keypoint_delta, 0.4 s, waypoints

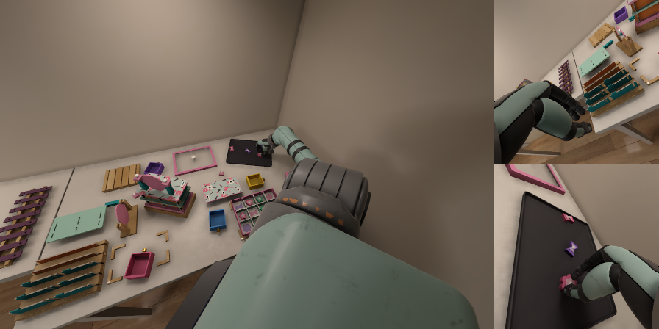R 107 615 632, 0 100 0, -70 0 72, 3, tips 12 30 105, 12 56 106, 6 37 58. L -467 442 -76, 0 100 0, 59 0 -80, 14, tips 13 -26 105, 17 -52 106, 3 -52 106. Base. Head -59 46. Camera 638, 4 75 67, 100 -5 0

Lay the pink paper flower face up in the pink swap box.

R500485501497500502504500495t501509498i501491498m500500497 L500500501503500497498500504t500500500i500499500 B500500500 E500500
